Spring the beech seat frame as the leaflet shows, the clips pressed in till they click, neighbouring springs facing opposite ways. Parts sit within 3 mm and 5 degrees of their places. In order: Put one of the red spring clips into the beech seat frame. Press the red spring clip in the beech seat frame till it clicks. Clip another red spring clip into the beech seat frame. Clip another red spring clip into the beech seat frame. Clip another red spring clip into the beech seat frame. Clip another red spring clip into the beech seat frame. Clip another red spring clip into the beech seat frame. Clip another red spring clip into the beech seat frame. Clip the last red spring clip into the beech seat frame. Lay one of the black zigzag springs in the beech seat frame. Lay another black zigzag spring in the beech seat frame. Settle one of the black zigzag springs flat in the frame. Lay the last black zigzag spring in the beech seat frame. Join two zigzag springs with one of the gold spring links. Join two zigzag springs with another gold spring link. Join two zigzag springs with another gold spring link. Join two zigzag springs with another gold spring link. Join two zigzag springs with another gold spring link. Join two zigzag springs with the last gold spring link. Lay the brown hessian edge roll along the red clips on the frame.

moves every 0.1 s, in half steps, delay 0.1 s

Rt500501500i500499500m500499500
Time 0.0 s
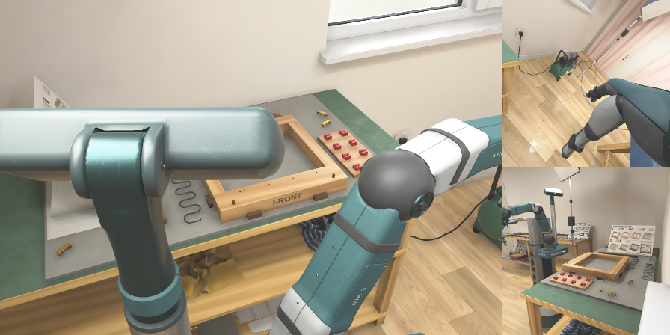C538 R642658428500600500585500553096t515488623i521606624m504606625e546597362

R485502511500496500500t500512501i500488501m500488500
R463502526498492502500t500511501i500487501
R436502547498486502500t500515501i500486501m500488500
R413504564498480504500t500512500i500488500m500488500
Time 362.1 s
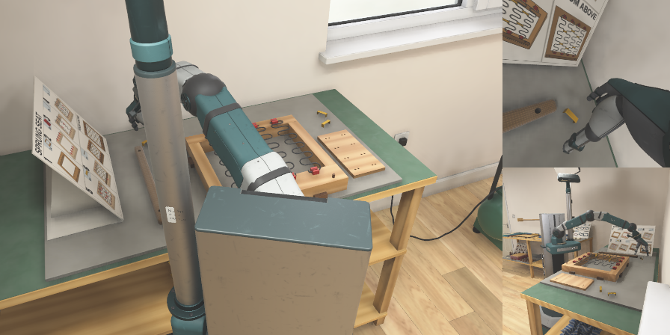C538 R410694550521598507423512563059t515496625i515597626m506544575e471615461

R500508502500502502500t500509492i500490489
R500508502500502502500t500511487i501488483
Rt501511484i501490487
R500502500t501512488i501489492
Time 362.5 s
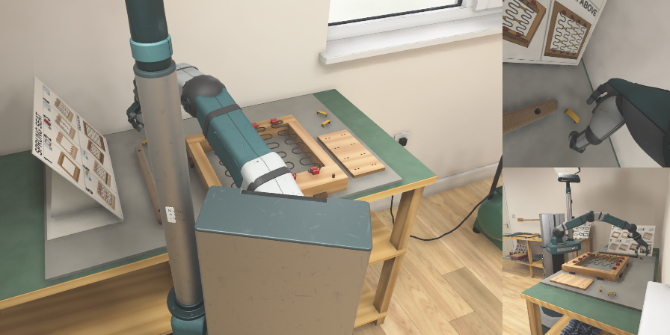C538 R410695550520598506424512564036t515511616i516580612m506543575e471616461

Rt501513493i501490498
Ri501490500
Rt501509499i500495500
Rt501503500i500499500
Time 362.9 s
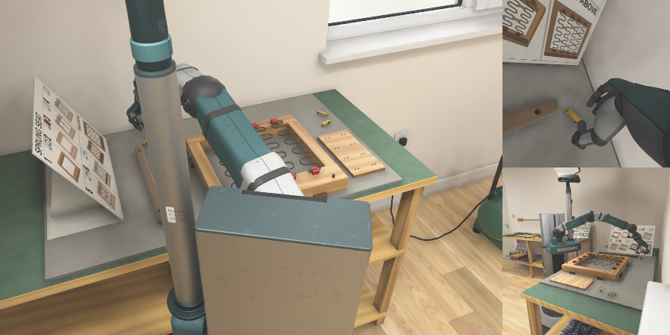C538 R410696550520598506424512564018t516523606i517569608m506543575e471616461

Rt500499499i501497498m500500499
Rt500499500i500498500m500501500
Rt500501500m500501500
Rt501503501m500500501
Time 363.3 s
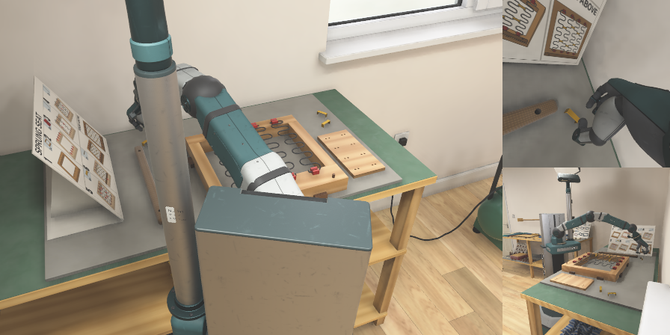C538 R410696550520598506424512564014t517525606i518566607m506544574e471616461

Rt500503499i500496499m500500499
Rt501508497i502491496m500500497
Rt500501499i500498499m500500499
Rt500499501i499503501m500500501
Rt500497502
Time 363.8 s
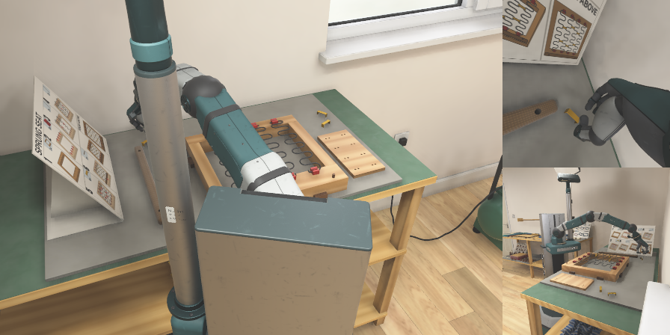C538 R410696550520598506424512564005t518532604i519560605m506544572e471616461

hold
hold
hold
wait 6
R500520500500502500500
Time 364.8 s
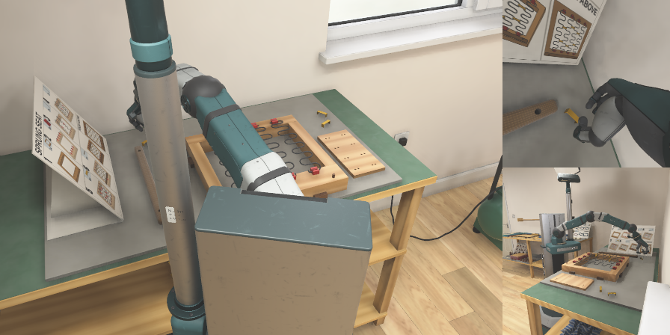C538 R410696550520598506424512564011t518529606i517565608m506544574e471616461

R500538500
R500546502498502500500
R500538502
R502522500
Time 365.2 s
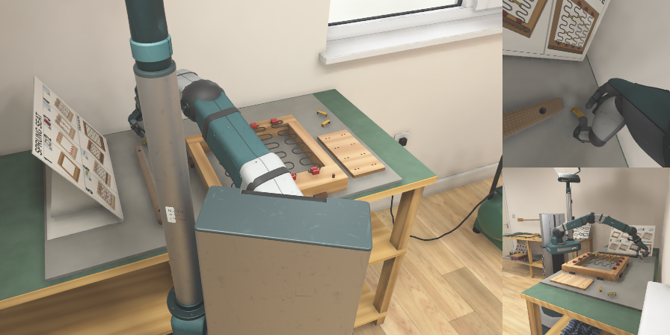C538 R409702551520598505425512565011t518529606i517565608m506544574e470619462

hold
hold
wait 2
Rt500505500i501495500
hold
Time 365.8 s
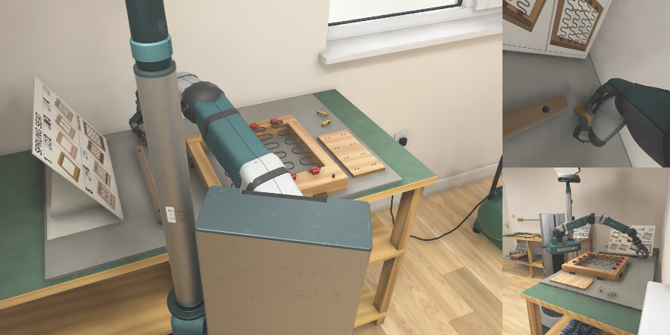C538 R410704551520598505425512565011t518529606i517565608m506544574e470620463

hold
Ri500495500
R500500500t500501500i500495500
Rt500497500i500495500
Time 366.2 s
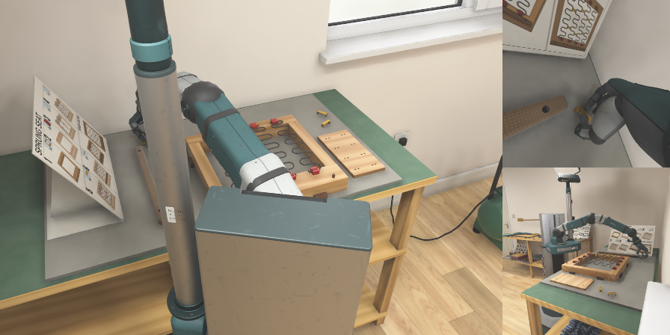C538 R410704551520598505425512565003t518534607i518560608m506544574e470620463

Rt500496500i501495500
Ri501495500
Ri501495500
Rt500503499i500499499m500500499
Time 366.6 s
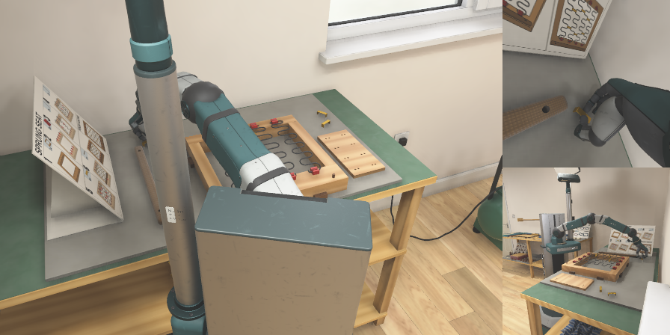C538 R410704551520598505425512565003t518531606i519554608m506544574e470620463

Rt500505500i500498500m500500501
Rt500502499i500498499m500500499
R500490500m500500498
R500474500m500500497
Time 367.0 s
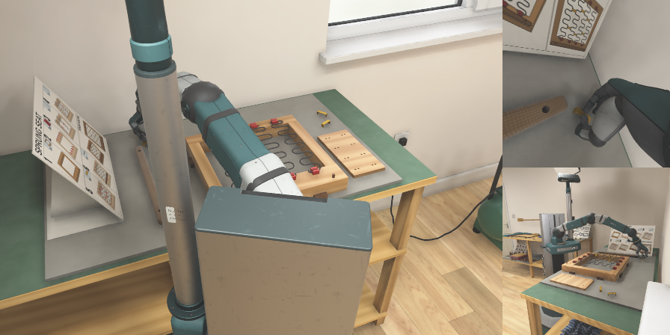C538 R410704551520598505425512565001t517532607i519553609m506544574e470620463

R512454493m500500497
R533442482502502500500m500500497
R559432473502504502500
R578426462500508500500
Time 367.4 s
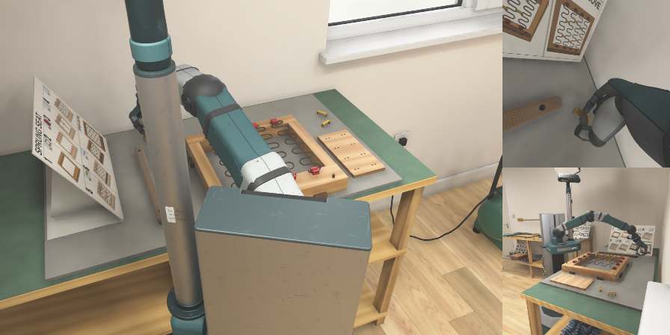C538 R412697549520598506425512565002t517531607i519552608m506544570e472613460

R594430453500508500500
R604442449500510500500
R611460444500510500500
R617480444500512498500
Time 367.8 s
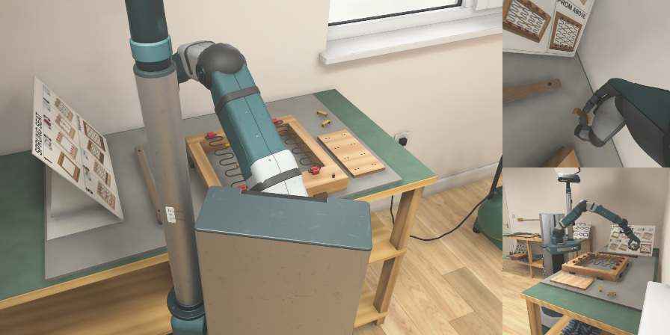C538 R430683540519598506429510570002t517531607i519552608m506544569e484592450

R619494442500512498500
R621500442500514498500
R621500442502516498500
R621500444502516498500
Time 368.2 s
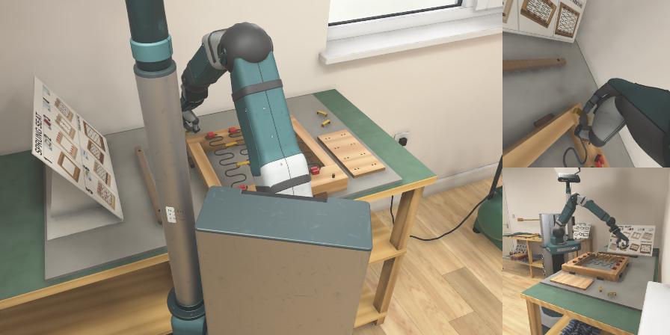C538 R453680528520598506435509576002t517531607i519552608m506544569e496579438

R623502444500518498500
R623502444500520498500
R623504444500522498500
R623508444502522498500
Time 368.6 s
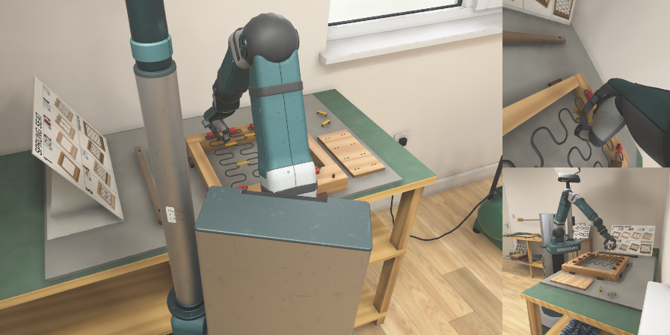C538 R477681516521598505445508583002t517531607i519552608m506544569e506571426

R619514446502524498500
R614520450500524498500
R598520459500522498500
R575516470500516498500
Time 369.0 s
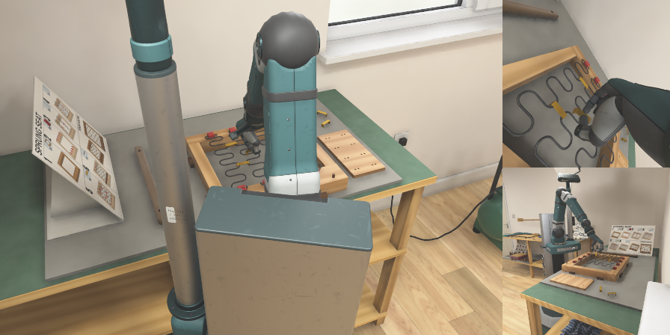C538 R500683504521598503459507591002t517531607i519552608m506544569e512568416

R549510482500510498500
R526504493
R512502499
hold
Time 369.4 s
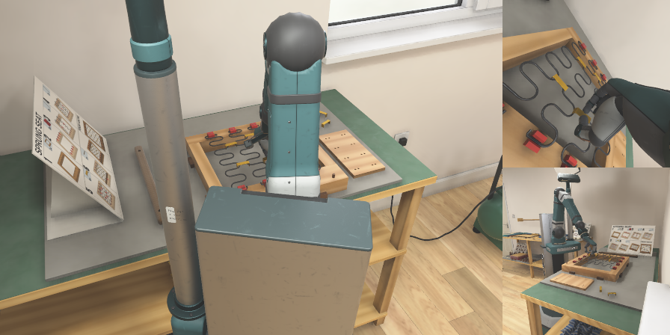C538 R510686500522598501466506594002t517531607i519552608m506544569e514567413

hold
hold
hold
R500500500498502502500
R500502502498504502500
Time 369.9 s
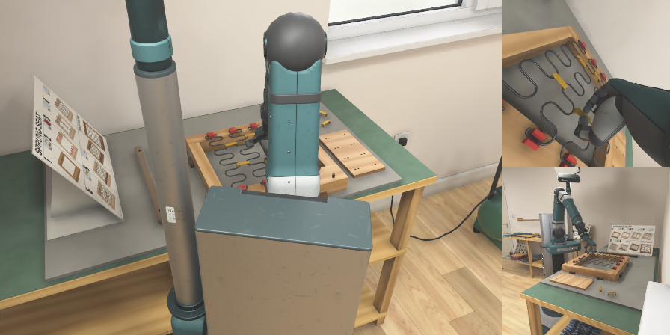C538 R510686500522597501466507594002t517531607i519552608m506544569e514567413

R502502502498506502500
R502502502498506504500
R500502502498506504500
R500504502498504502500
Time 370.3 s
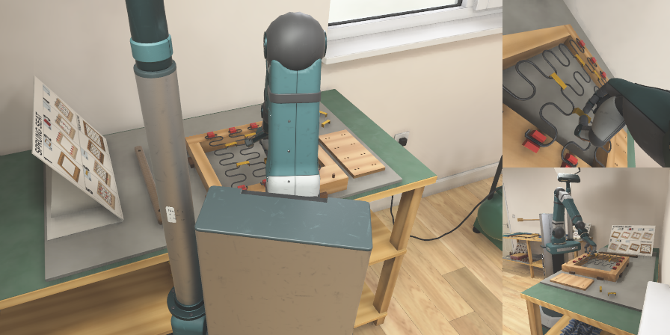C538 R510686500520598499470508595002t517531607i519552608m506544569e514568414

R502510500498504502500
R502514500
R500518500
R500518500
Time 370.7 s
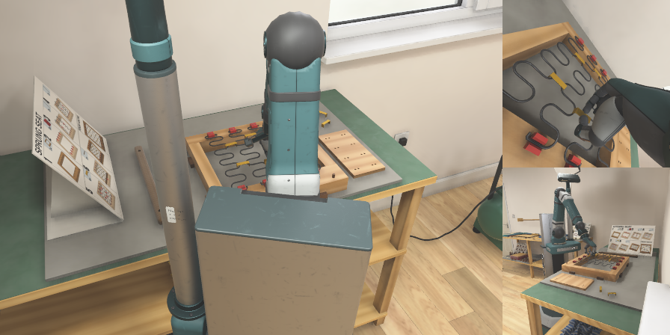C538 R510688500519598497472508596002t517531607i519552608m506544569e514568416

hold
hold
R500500500
hold
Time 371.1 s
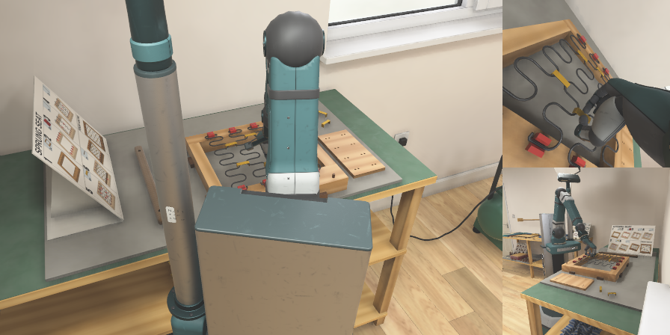C538 R510690500519598497472508596002t518531607i519552608m506544569e514569418

Rm500500499
Ri500499500
Rt500499500i500501500m500500501
Rt500496500i500503500m500500501
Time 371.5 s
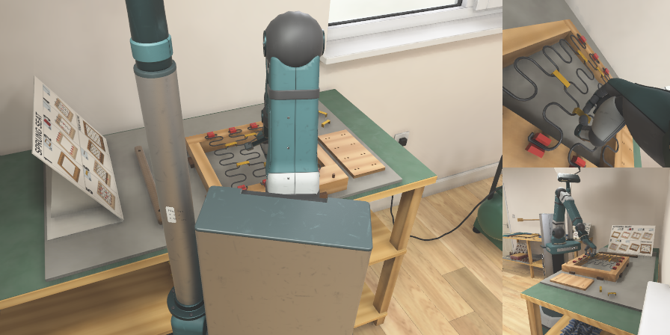C538 R510690500519598497472508596002t518531606i519552608m506544568e514569418

Rt499495500i499506500
Rt499493501i498513499m500500502
Rt500499500i499511500
Rt500502500i499507500m500500502
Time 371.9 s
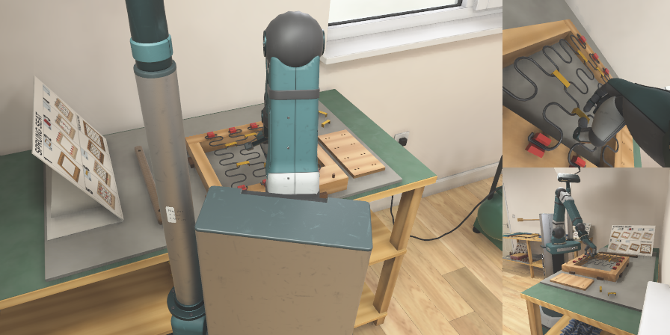C538 R510690500519598497472508596010t517526607i518558608m507544570e514569418

Rm500500502
R500494500m500500503
R500488500
R500478500
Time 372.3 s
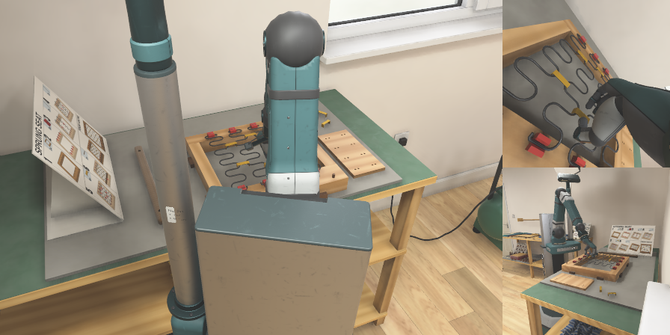C538 R510690500519598497472508596012t517528607i517565608m507544573e514568418

R500472500
R500468500
R500470498
R500480500
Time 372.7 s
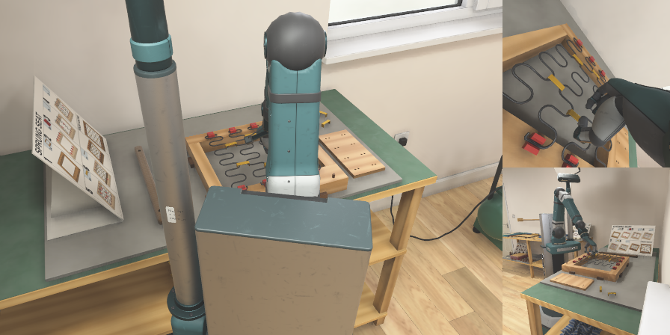C538 R510685500519598497472508596011t517528607i517565608m507544574e514567413

hold
hold
hold
hold
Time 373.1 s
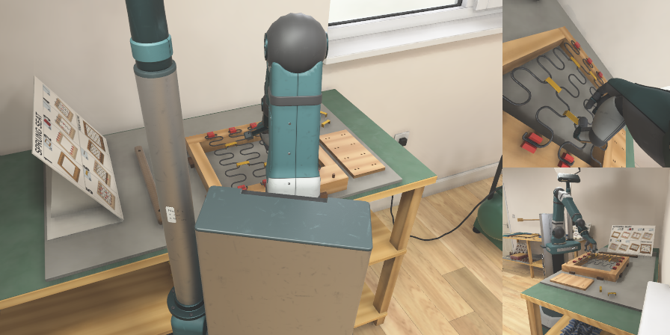C538 R510682500519598497472508596011t517528607i517565608m507544574e514567411

R485492483490502502500
R468484464480504507500
R451474442470506509500
R438472431462506508500
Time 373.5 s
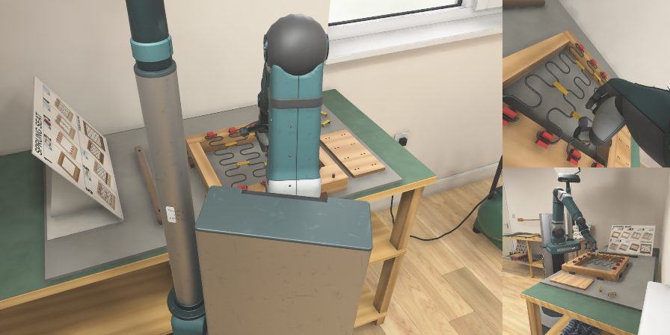C538 R506680495516598488474516595011t517528607i517565608m507544574e514567409

R434470427460506506500
R435472431462506504500
R445478443470504501500
R460484460478502499500
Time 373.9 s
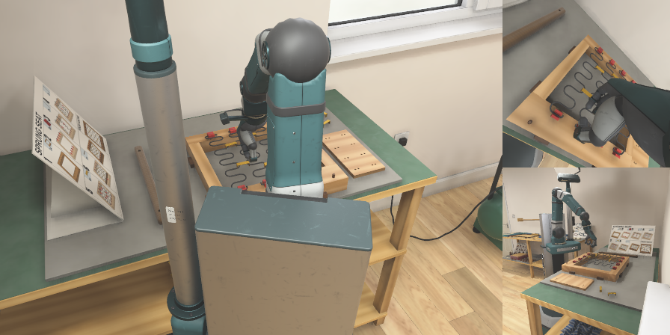C538 R494674480511592463476538589011t517528607i517565608m507544574e514566402

R477492479486502499500
hold
R496500498
hold
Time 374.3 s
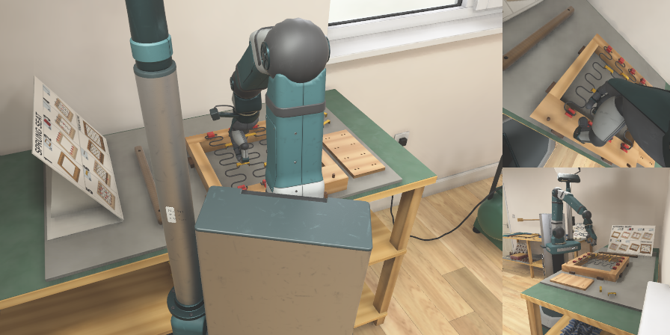C538 R490673476512589456477545586011t517528607i517565608m507544574e513566402

hold
hold
B496500496
B485500483
B470501467
